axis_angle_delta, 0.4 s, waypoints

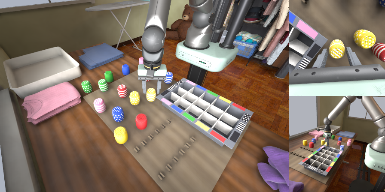R 537 82 66, 0 0 -100, 71 -71 0, 51. Camera 862 387 450, -49 -53 -69, -73 69 -1

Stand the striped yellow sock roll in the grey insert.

position: 0.0 0.0 0.7; gripper: 3.1
